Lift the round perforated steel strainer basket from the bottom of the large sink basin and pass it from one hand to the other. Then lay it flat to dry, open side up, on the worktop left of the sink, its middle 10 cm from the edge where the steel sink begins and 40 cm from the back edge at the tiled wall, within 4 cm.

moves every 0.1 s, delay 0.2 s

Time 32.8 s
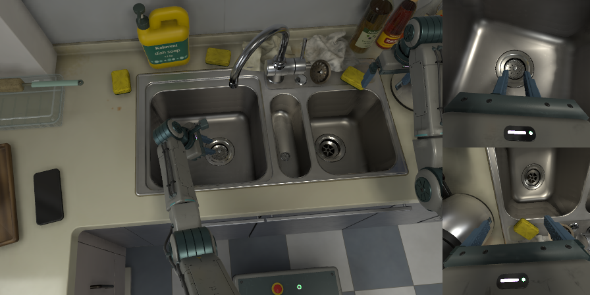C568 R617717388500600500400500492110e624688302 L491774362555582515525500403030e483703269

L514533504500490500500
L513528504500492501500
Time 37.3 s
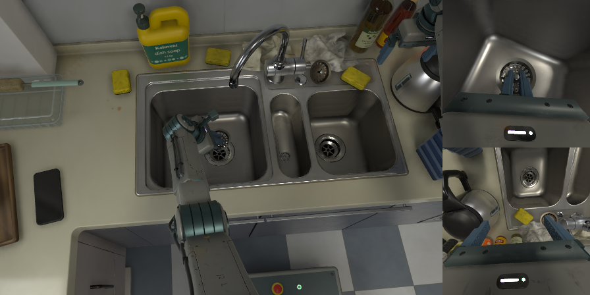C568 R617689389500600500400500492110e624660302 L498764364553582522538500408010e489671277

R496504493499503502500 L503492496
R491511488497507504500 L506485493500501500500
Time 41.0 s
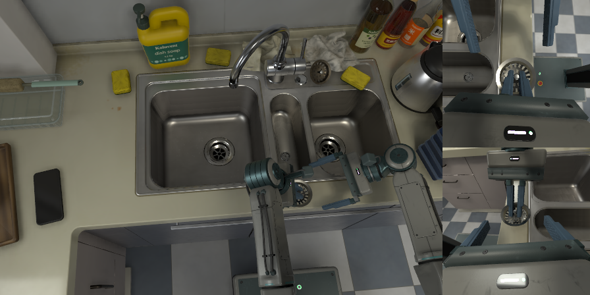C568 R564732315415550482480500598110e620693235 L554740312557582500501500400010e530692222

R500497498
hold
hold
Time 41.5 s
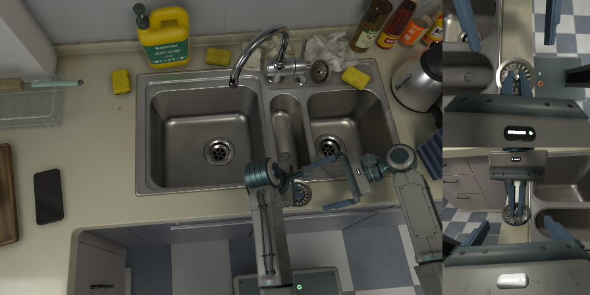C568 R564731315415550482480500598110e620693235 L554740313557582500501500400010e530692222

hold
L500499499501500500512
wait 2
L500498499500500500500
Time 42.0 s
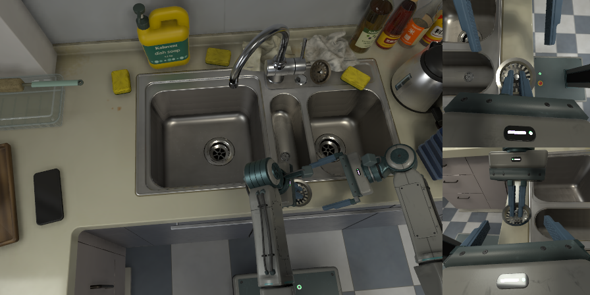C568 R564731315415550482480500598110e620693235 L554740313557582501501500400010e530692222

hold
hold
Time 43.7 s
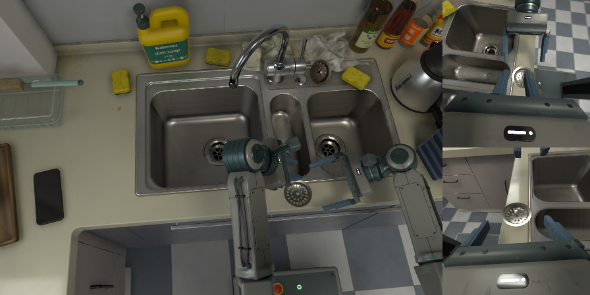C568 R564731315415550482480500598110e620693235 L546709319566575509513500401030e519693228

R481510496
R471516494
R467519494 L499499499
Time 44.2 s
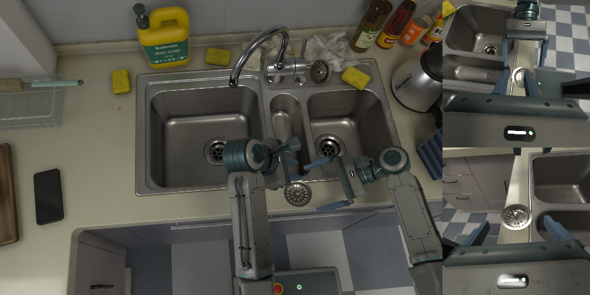C568 R560734314415550482480500598110e616693235 L546709319566575509513500401030e519693228

R486508497
R494503498
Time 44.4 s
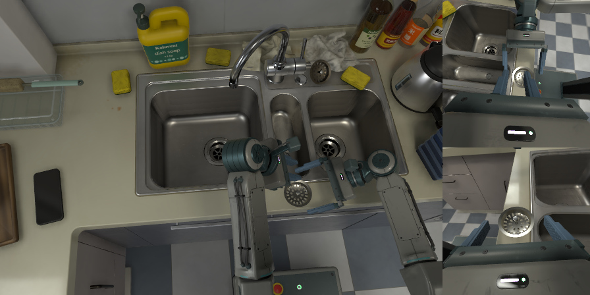C568 R554737313415550482479500598110e612692235 L546709319566575509513500401030e519693228

hold
R500499499500500500460
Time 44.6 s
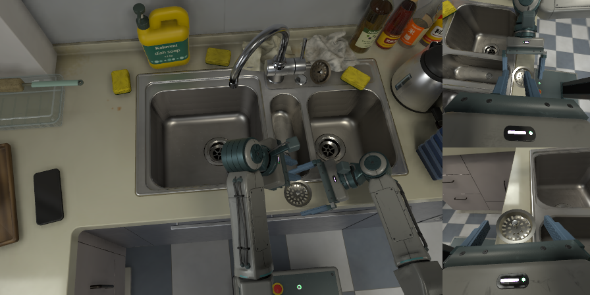C568 R551739312415550482480500598110e610692235 L546709319566575509513500401030e519693228

R500499499500500500460
R500499499500500500460
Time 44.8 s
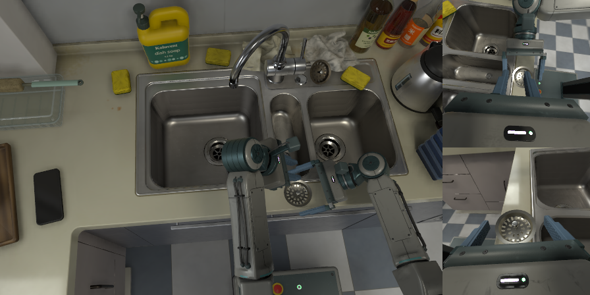C568 R550740312415550482479500598110e609692235 L546709319566575509513500401030e519693228

hold
hold
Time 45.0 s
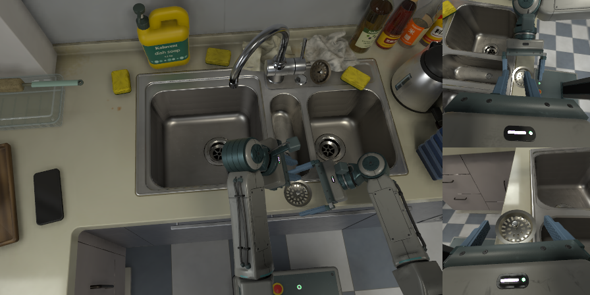C568 R550740312415550482479500598110e609692235 L546709319566575509513500401030e519693228

R500499499500500500460
R500499499500500500460
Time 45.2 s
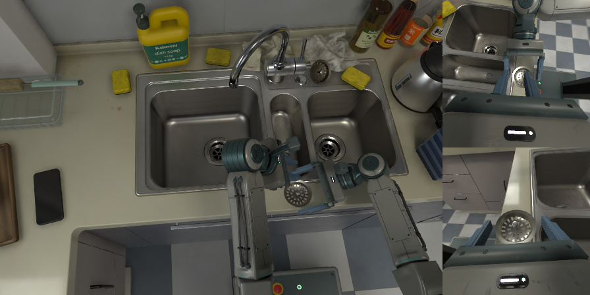C568 R550740312415550482479500598089e609692235 L546709319566575509513500401030e519693228

R500499499500500500490
R500499499500500500490
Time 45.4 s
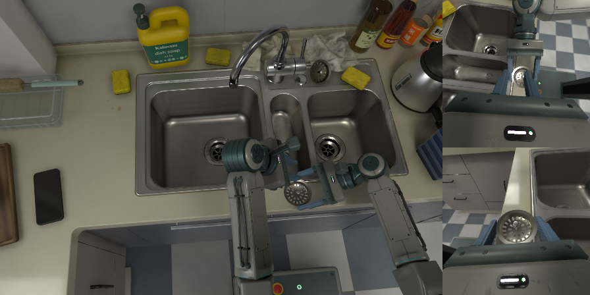C568 R550740312415550482479500598076e609692235 L546709319566575509513500401030e519693228

R500499499500500500490
hold
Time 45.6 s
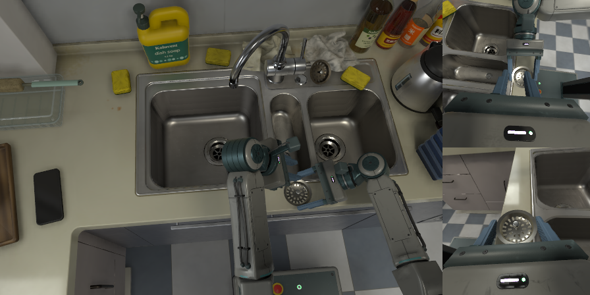C568 R550740312415550482479500598076e609692235 L546709319566575509513500401030e519693228

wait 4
R501487501
R502474504
R503459510
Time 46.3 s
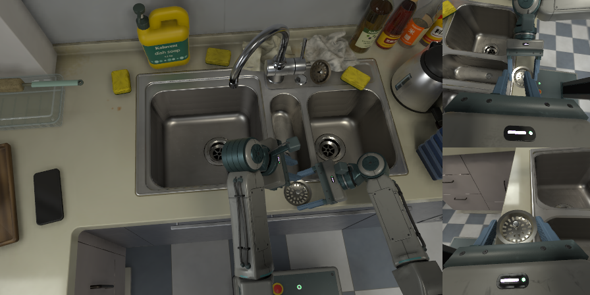C568 R550740312415550482479500598076e609692235 L546709319566575509513500401030e519693228

R503451516
R502454518
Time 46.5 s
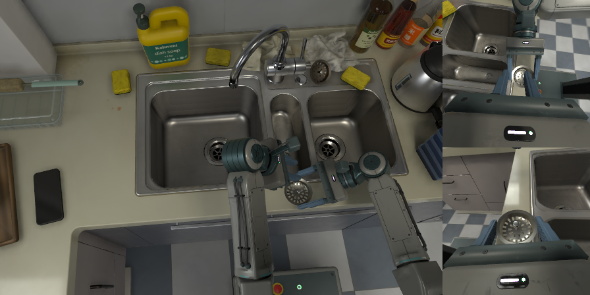C568 R550737313415550482480500598076e609692234 L546709319566575509513500401030e519693228

R502463517
R501477511
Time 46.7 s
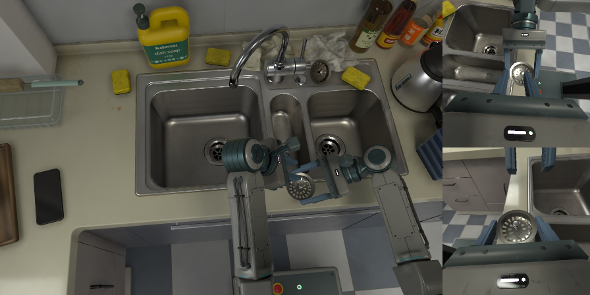C568 R551729315415550482480500598076e608692236 L546709319566575509513500401030e519693228

R501487506
hold
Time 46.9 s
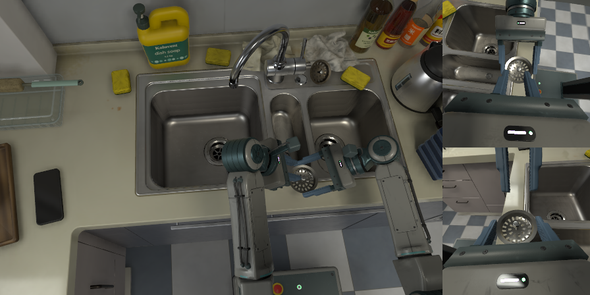C568 R551723318415550482480500598076e608691238 L546709319566575509513500401030e519693228

hold
hold
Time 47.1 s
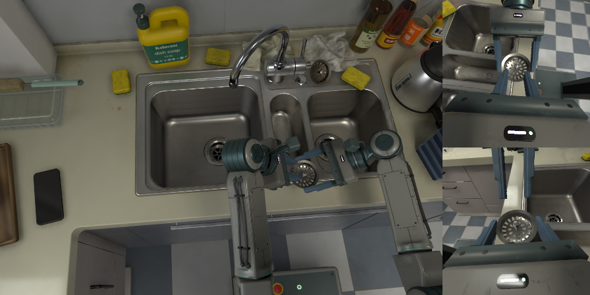C568 R551720320415550482480500598076e608691239 L546709320566575509513500401030e519693228

hold
R500499499 L508505501
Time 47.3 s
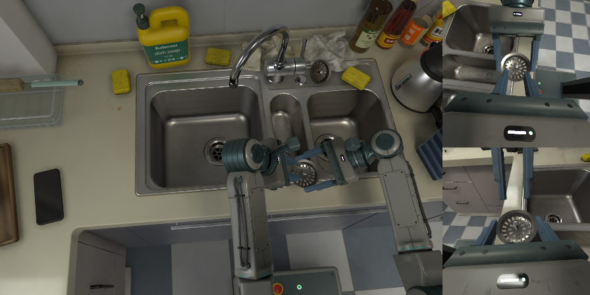C568 R551720320415550482480500598076e608691240 L546709319566575509513500401030e519693228

L515512502
L521519502
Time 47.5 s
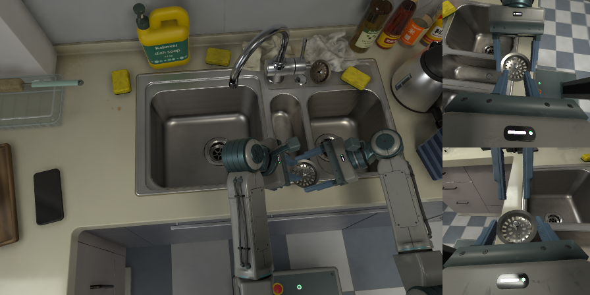C568 R551720320415550482480500598076e608691240 L546709319566575509513500401030e519693228

L522522502
L520520502
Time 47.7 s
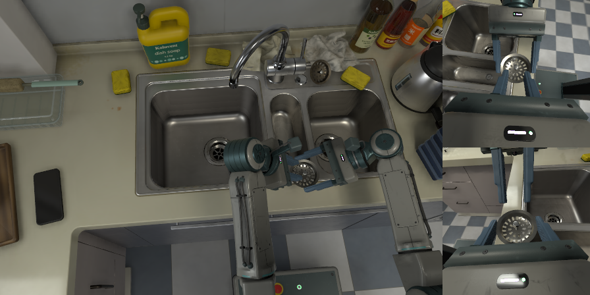C568 R551720320415550482480500598076e608691240 L548711320566574509513500401030e521693228

L515517501
L509511500
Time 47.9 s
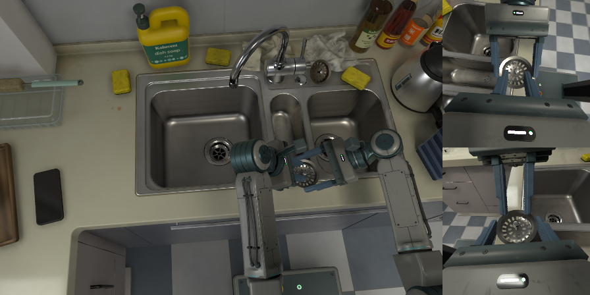C568 R551720320415550482480500598076e608691240 L552714320566574509513500401030e525693227

hold
hold
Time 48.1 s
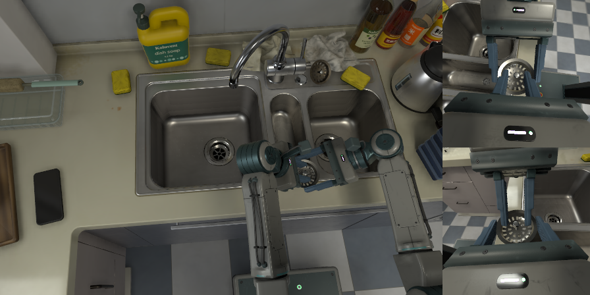C568 R551720320415550482480500598076e608691240 L555718321566575509513500401030e527692227

L501499499500500500470
hold
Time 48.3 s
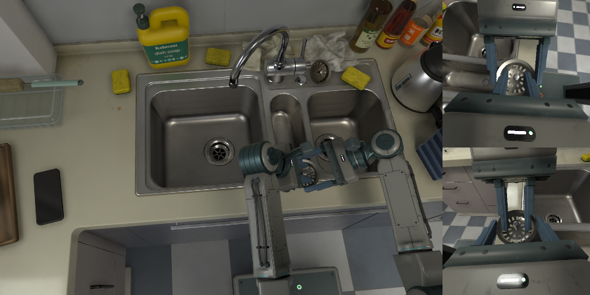C568 R551720320415550482480500598076e608691240 L555719321566575509513500401030e528692227

hold
hold
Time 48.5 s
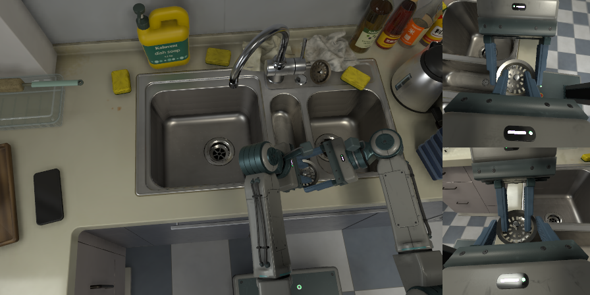C568 R551720320415550482480500598076e608691240 L555719321566575509513500401030e528692227

hold
hold
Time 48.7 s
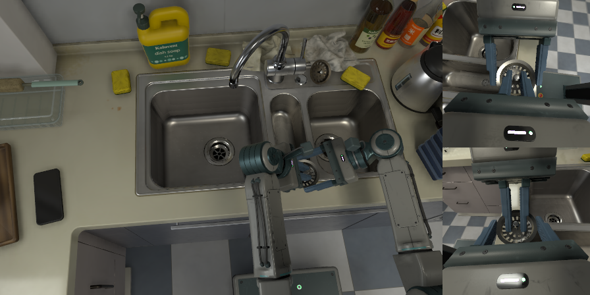C568 R551720320415550482480500598076e608691240 L556719321566575509513500401011e529692227

hold
hold
R500499499500500500534
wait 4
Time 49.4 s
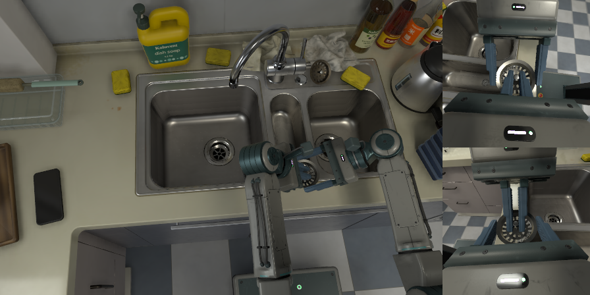C568 R551720320415550482480500598076e608691240 L556719321566575509513500401011e529692227

hold
hold
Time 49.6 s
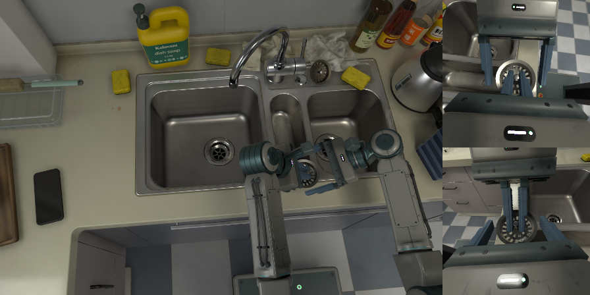C568 R551720320415550482480500598104e608691240 L556719321566575509513500401011e529692227

hold
R505496500 L493499499
R514490502 L482499498
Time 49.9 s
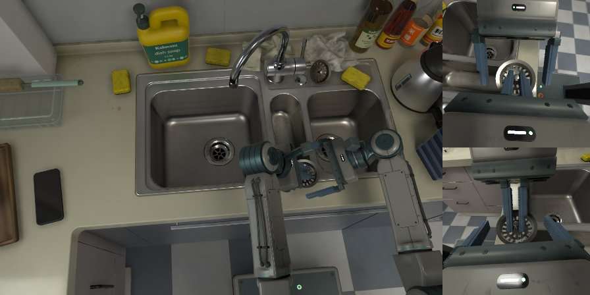C568 R551720320415550482480500598110e608691240 L556719321566575509513500401011e529692227

R526484504 L467498497
R537477507 L452498496
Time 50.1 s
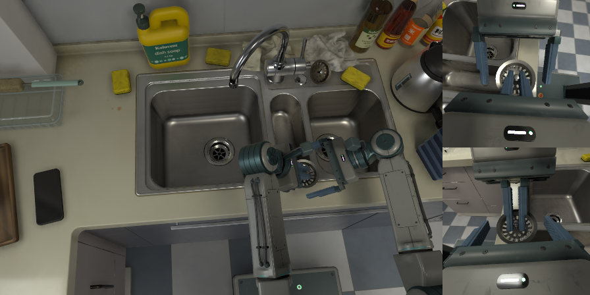C568 R552719320415550482480500598110e608691240 L555719321566575509513500401011e528692227

R540475507 L440499496500498500500
R536477506 L434500498500496500500
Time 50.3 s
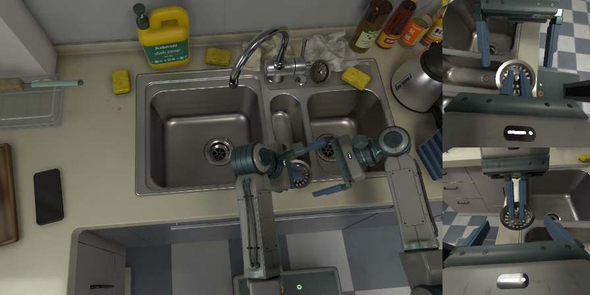C568 R556717321415550482480500598110e610691240 L549719320566575509513500401011e523693227

R526484504 L431500500500493500500
R515491501 L431501504500490500500
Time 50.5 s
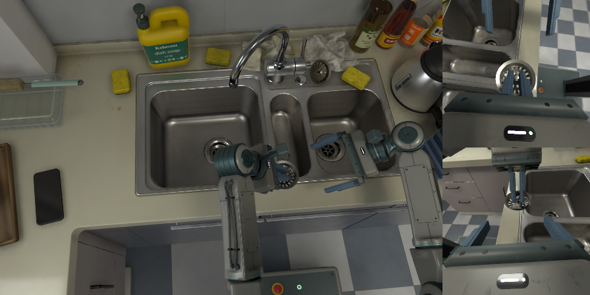C568 R563713323415550482480500598110e616692242 L539719320566575509514500401011e513694226

L430502508500488500500
L431503511501486500500
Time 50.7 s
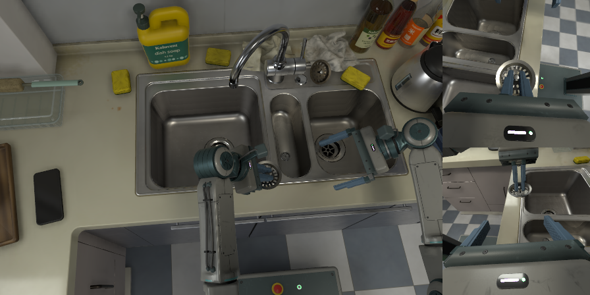C568 R567710323415550482480500598110e621692243 L528719320566575512518500402011e501694225

R500498499 L431503513501485500500
L431503514501483500500
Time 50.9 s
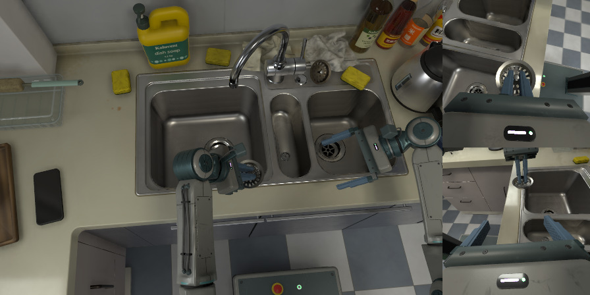C568 R568710323415550482480500598110e622693243 L516720321565575516525500403011e489692223

L431503514500483500500
L431503514500482500500
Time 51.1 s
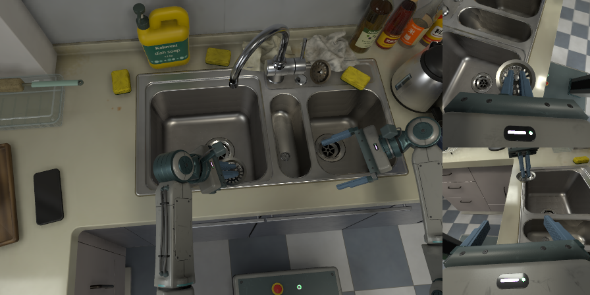C568 R568710323415550482480500598110e622693243 L505721324563574522533500406011e478689222

L431503514500482500500
L431503515500481501500
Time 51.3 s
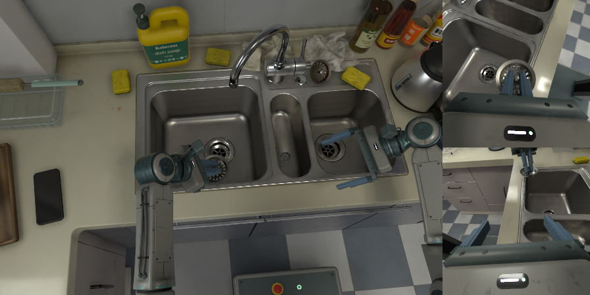C568 R568710323415550482480500598110e622693243 L493722326561574528542500409011e469686220

L431503515500481501500
L431503515501481501500
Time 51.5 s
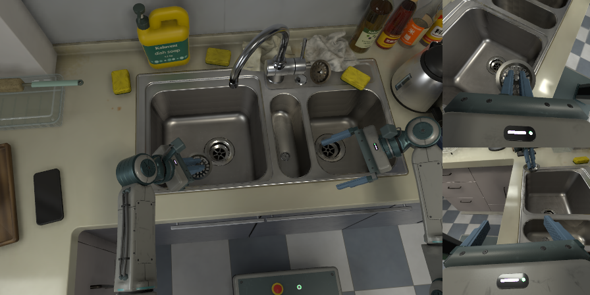C568 R568710323415550482480500598110e622693243 L482722328558574534551499414011e461682220

L431503514501481500500
L431503513501482500500
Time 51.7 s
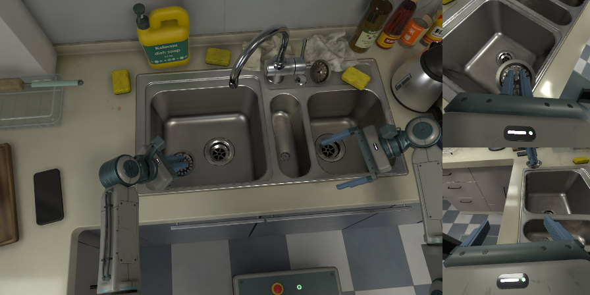C568 R568710323415550482480500598110e622693243 L470723331554574540560499420011e455678219

L431503513500483501500
L431502513500484501500
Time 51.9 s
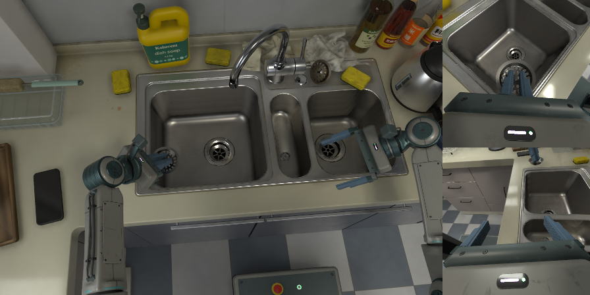C568 R568710323415550482480500598110e622693243 L459724333549574546568500427011e450675219

L431502514500485501500
L431503513500486501500
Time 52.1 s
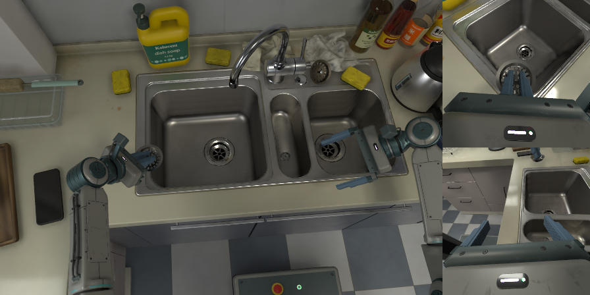C568 R568710323415550482480500598110e622693243 L447725336545574550575500434011e446672220

L433508512500488501500
L437516511500490500500
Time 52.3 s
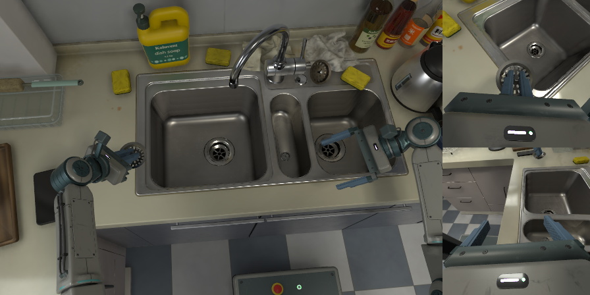C568 R568710323415550482480500598110e622693243 L436726338540574554580500440011e443669223

L448524508
L463528506500496501500
